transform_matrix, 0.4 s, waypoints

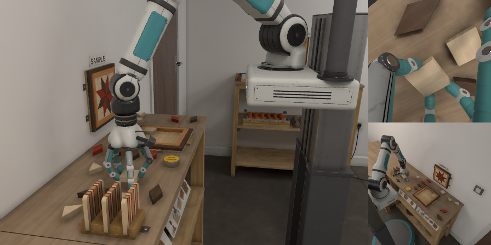R 489 286 53, 0 0 -100, 100 9 0, 52, tips 0 -34 147, 104 -34 137, 20 28 147, -20 28 147, -104 -34 137. Base. Camera 185 1080 465, 17 -94 -30, -98 -18 0
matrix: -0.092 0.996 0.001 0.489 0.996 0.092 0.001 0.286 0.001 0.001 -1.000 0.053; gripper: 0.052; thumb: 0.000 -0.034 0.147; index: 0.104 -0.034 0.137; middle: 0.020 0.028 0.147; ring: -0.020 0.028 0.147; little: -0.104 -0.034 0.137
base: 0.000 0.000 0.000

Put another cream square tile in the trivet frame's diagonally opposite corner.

matrix: -0.080 0.997 -0.008 0.483 0.997 0.080 0.001 0.236 0.002 -0.008 -1.000 0.124; gripper: 0.038; thumb: 0.000 -0.028 0.145; index: 0.097 -0.032 0.141; middle: 0.017 0.023 0.145; ring: -0.018 0.025 0.146; little: -0.099 -0.033 0.140
